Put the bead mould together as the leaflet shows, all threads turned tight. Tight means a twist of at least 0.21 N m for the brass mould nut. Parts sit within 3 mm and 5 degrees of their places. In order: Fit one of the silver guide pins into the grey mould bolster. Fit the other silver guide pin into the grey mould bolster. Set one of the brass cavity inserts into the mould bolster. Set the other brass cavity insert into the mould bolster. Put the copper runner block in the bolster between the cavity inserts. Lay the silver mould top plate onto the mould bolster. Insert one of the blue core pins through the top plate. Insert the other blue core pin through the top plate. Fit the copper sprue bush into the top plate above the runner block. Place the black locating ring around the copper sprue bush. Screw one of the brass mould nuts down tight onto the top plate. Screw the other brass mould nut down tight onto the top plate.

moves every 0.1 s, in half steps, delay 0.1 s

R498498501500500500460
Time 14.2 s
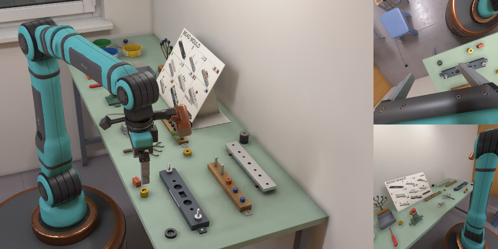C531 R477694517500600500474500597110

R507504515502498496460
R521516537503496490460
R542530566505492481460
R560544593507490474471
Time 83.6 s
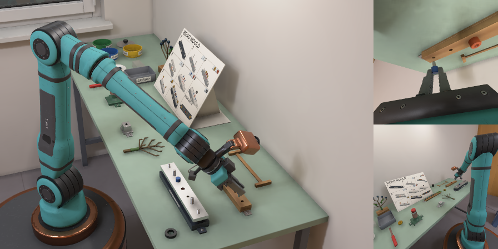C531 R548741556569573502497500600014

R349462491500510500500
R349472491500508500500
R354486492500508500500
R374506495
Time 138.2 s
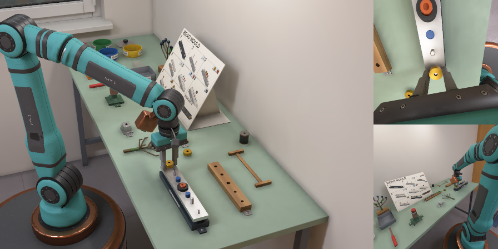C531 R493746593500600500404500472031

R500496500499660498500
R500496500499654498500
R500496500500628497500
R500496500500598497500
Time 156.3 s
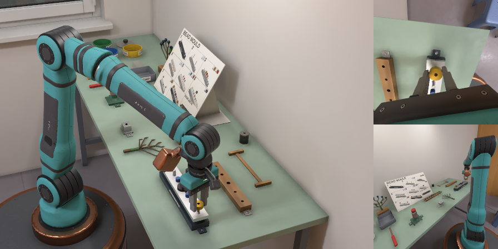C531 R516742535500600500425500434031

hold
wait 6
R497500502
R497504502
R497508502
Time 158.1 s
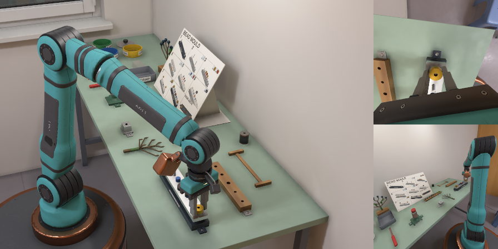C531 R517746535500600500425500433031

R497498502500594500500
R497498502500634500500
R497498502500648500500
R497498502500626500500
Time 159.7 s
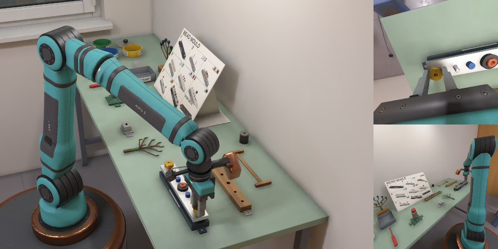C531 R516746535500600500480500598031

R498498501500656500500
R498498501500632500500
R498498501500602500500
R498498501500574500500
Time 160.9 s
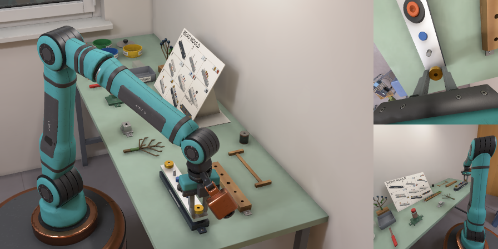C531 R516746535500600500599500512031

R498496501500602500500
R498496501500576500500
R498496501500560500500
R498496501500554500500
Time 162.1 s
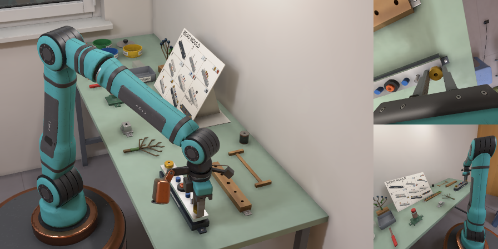C531 R517746535500600500505500400031

R497496502500580500500
hold
hold
hold
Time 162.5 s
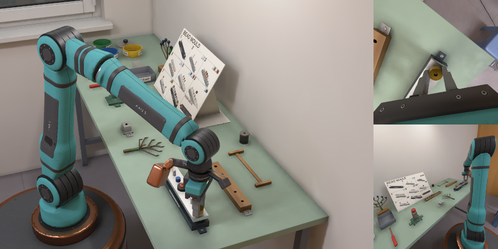C531 R517746535500600500461500408031

hold
R497496502500454500510
R497496502500408500508
R498496501500366500500
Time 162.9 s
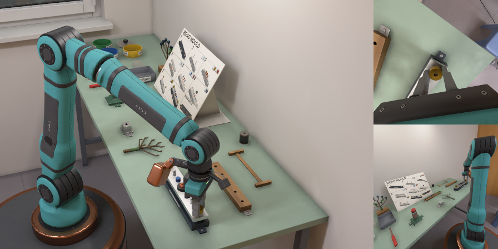C531 R516746535500600500468500405041

R498498501500348500500
R498498501500342500500
R498498501500342500500
R498498501500342500500
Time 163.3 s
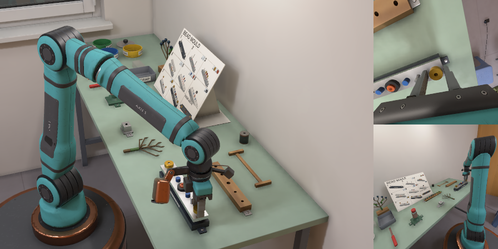C531 R517746535500600500543500410039

R497498500499342498500
R497498500500340497500
R496496501500340497500
R498496501502340499500
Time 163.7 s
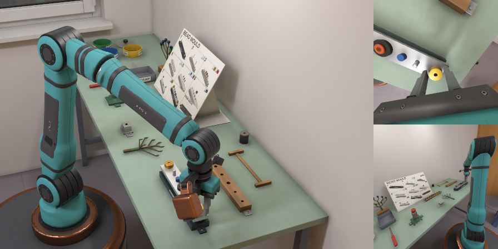C531 R516746535500600500596500472039

R498496501499340498500
R498498501499340498500
R498498501499340498500
R497498502500342500500
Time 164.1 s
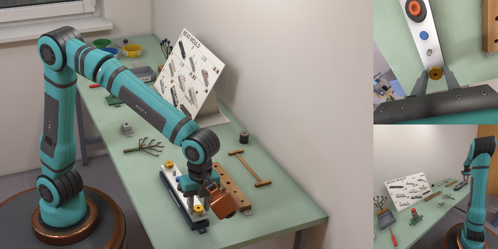C531 R517746535500600500585500552039

R498496501502342499500
R498496501502342499500
R497496500502340499500
R497498500502340499500
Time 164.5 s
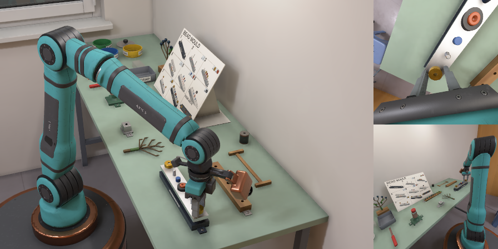C531 R517746535500600500519500598039

R498498501500340500500
R498498501500340500500
R498496501500340500500
R498496501502342499500
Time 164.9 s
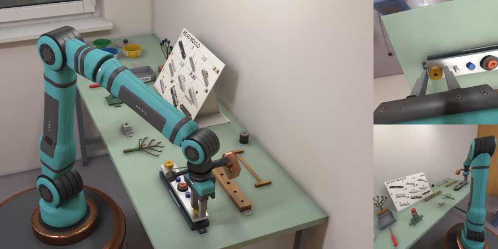C531 R517746535500600500439500579039

R498496501502342499500
R498498501502342499500
R498498501500340500500
R498498501500340500500
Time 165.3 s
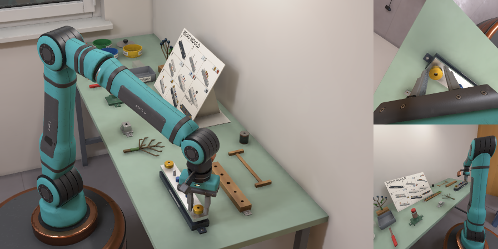C531 R517746535500600501400500509039

R498498501500348500500
R498496501500386500500
hold
hold
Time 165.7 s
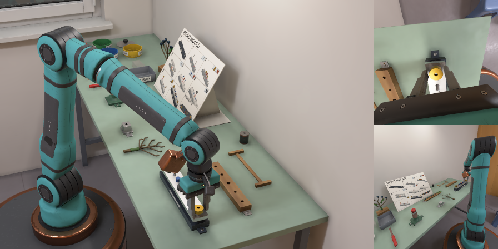C531 R517746535500600501421501439039

hold
hold
hold
R496498501500546500490
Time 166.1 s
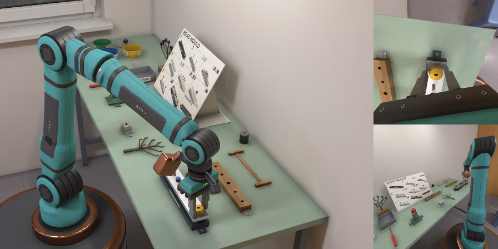C531 R517746535500600501425500433039

R496498501500592500500
R497498502500634500500
R498498501500652500500
R498498501500658500500
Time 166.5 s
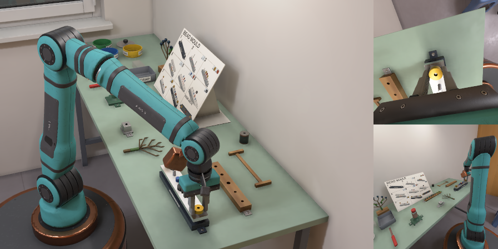C531 R516746535500600501402500482032

R498498501500654500496
R498498501500628500500
R498498501500598500500
R498498501500572500500
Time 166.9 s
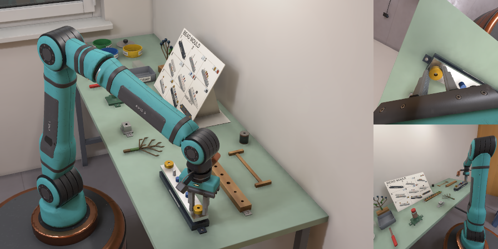C531 R516746535500600500414500551032

R498498501500560500500
R498498501500554500500
R498498501500556500500
R498498501500580500500
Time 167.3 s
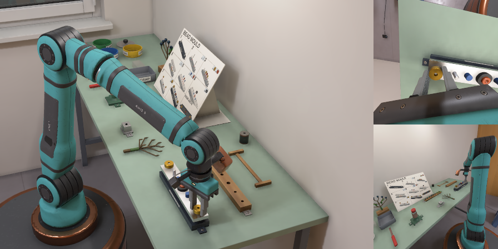C531 R516746535500600500434500575032

R498498501500610500500
R498496501500636500500
R498496501500648500500
R498496501500628500500
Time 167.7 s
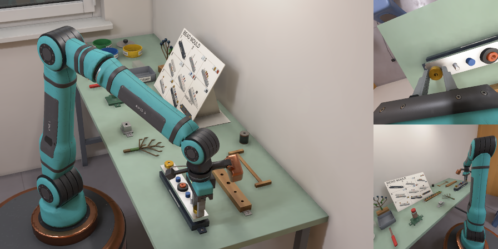C531 R516746535500600500490500599032

R498496501500600500500
R498496501500574500500
R498496501500560500500
R498496501500554500500
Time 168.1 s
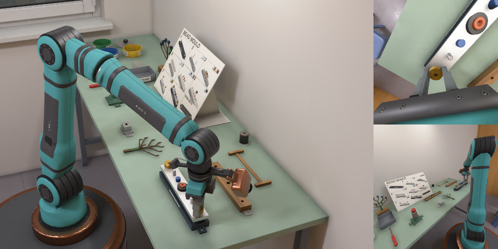C531 R516746535500600500537500593032

R498496501500554500500
R498496501500578500500
R498496501500608500500
R498496501500636500500
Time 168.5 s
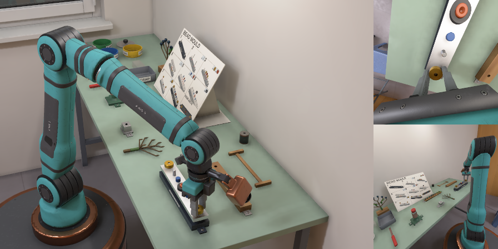C531 R516746535500600501568500573032

R498496501500648500500
R498496501500630500500
R498496501498602501500
R498496501498576501500
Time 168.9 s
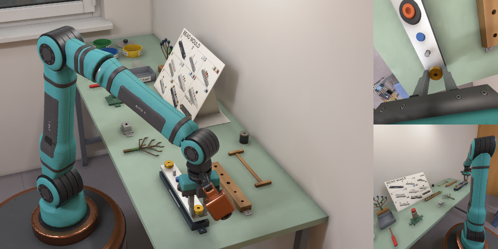C531 R516746535500600501599500512032

R498496501500560500500
R498496501500554500500
R498496501500554500500
R498496501500574500500
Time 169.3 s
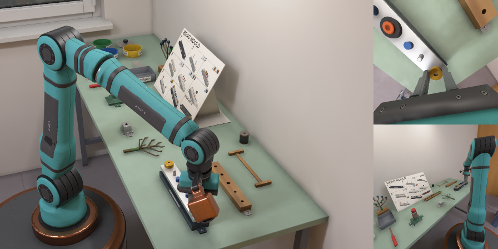C531 R516746535500600500598500481032

R498496501500606500500
R498496501501634502500
R498496501501650502500
R498496501501656502500
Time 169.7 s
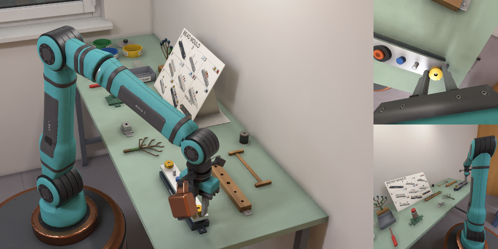C531 R517746535500600500570500428032

R498496501501656502500
R498496501501636502500
R498496501501606502500
R498496501500578500500
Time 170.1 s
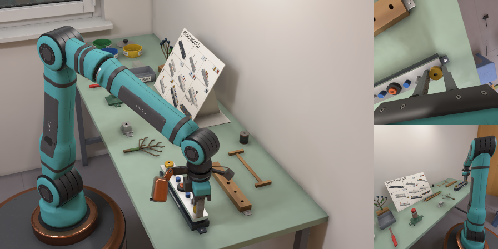C531 R517746535500600500503500400032

R498496501500562500500
R498496501500556500500
R498496501500554500500
R498496501500542500500
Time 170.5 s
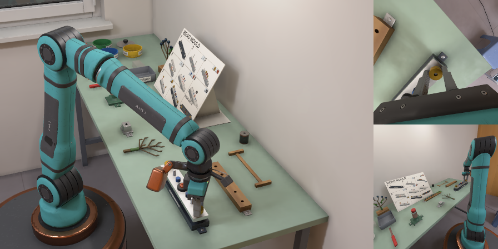C531 R517746535500600500471500404032

R498496501500528500500
hold
hold
hold
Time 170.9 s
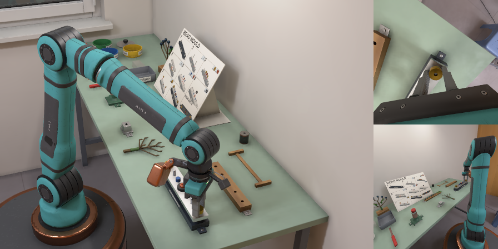C531 R517746535500600500460500408032

hold
R498496501500492500510
R498496501500454500508
R497496502502408499500
R497496502502370499500
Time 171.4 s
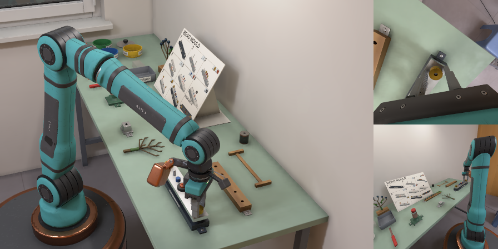C531 R517746535500600500469500405040

R497496502500350500500
R498498501499342498500
R498498501499340498500
R498498501499340498500
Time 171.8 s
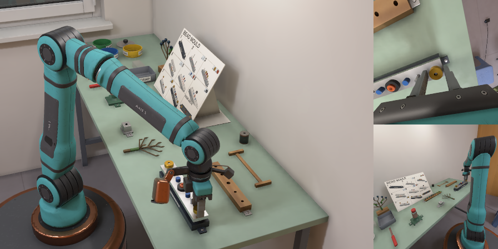C531 R517746535500600501543501410040

R497496500499340498500
R498496501499340498500
R498496501500340500500
R498498501500342500500
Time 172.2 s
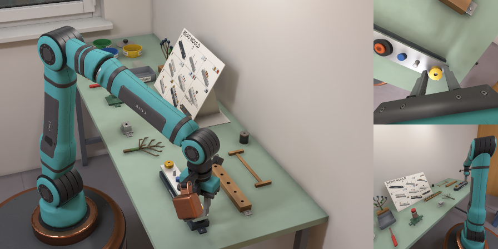C531 R517746535500600500596500472040

R498498501500342500500
R496498501500342497500
R496498501500340497500
R496496501502340499500
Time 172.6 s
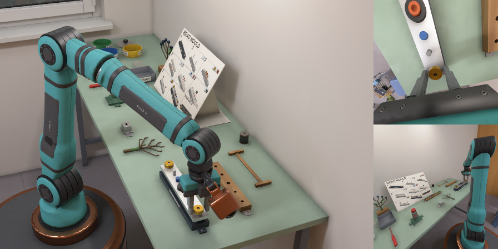C531 R517746535499600500585500552040

R498496501502340499500
R498496501502340499500
R498498501502340499500
R498498501502340499500
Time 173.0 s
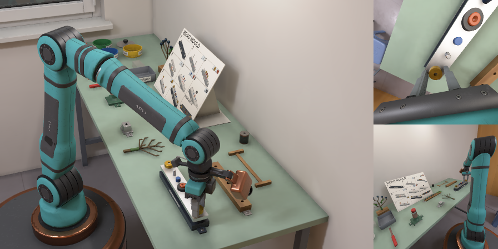C531 R516746535500600500518500598040

R498498501499340498500
R498496501500340500500
R498496501500342500500
R498496501500342500500
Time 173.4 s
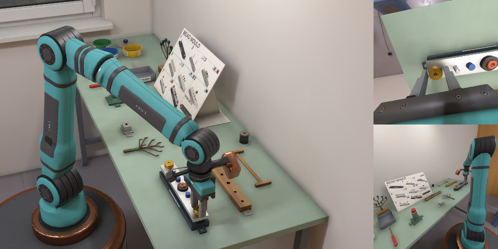C531 R516746535500600500439500579040

R498498501502342499500
R497498500502340499500
R497498500500340500500
R497498500500340500500
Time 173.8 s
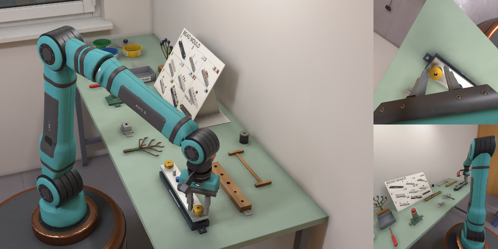C531 R516746535500600501400500508040

R498496501500348500500
R498496501500386500500
hold
hold
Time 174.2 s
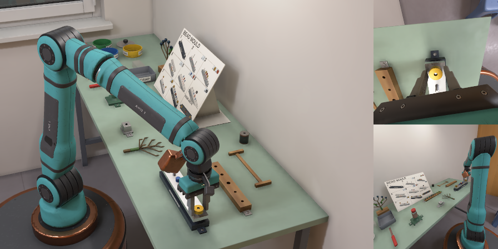C531 R516746535500600501421501438040

hold
hold
hold
R497498502500546500489
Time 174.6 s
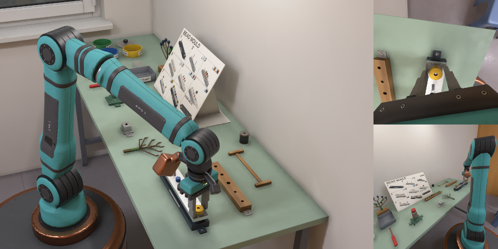C531 R517746535500600501426500433040

R497498502500592500500
R498498501500634500500
R498498501500652500500
R498498501500658500500
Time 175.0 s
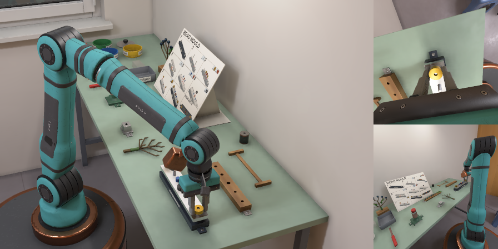C531 R516746535500600500402500481031

R498498501500654500497
R498498501500628500500
R498496501500598500500
R498496501500572500500
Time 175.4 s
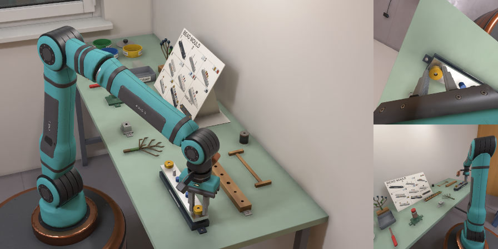C531 R516746535500600500414500551031

R498496501500558500500
R498496501500554500500
R498496501500556500500
R498496501500580500500
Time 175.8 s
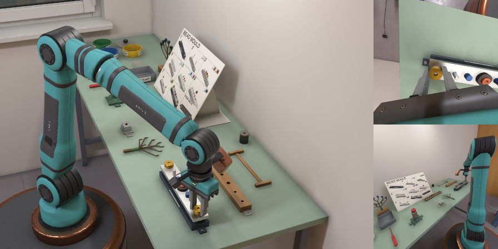C531 R516746535500600500433500574031

R498496501500610500500
R498496501500636500500
R498496501500648500500
R498496501500630500500
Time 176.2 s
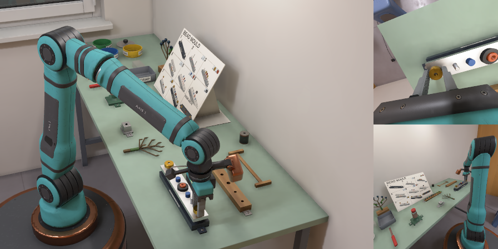C531 R516746535500600500489499599031

R498496501500600500500
R498496501499574498500
R498496501499560498500
R498496501499554498500
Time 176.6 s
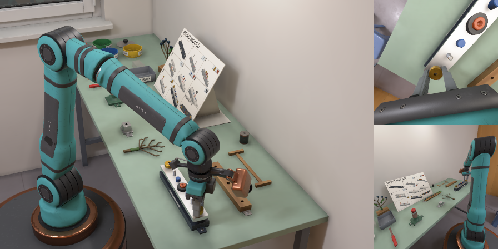C531 R516746535500600501537500593031

R498496501500554500500
R498496501500576500500
R498496501500608500500
R498496501500636500500
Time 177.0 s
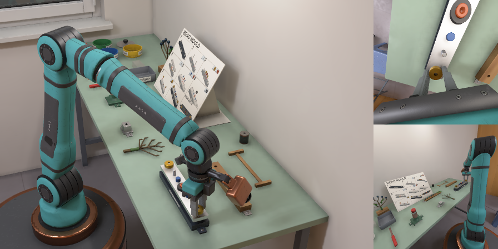C531 R516746535500600501568500574031

R498496501498652501500
R498496501498658501500
R498496501498658501500
R498496501500660500500
